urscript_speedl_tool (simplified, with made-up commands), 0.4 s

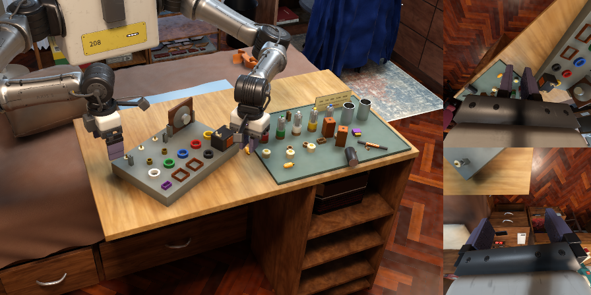R -274 780 994, 0 100 0, 52 0 -85, 94. L 87 848 1080, 1 100 1, -86 1 51, 18. Base. Camera 1829, 1 62 78, 100 -1 0

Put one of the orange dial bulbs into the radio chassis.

right: speedl(in_tool([0.000, 0.000, 0.000, 0.00, 0.00, 0.00]), a=5)
right: rq_move(0)
left: speedl(in_tool([0.000, 0.000, 0.000, 0.00, 0.00, 0.00]), a=5)
left: rq_move(206)
set_base([0.222, -0.033, 0.095])
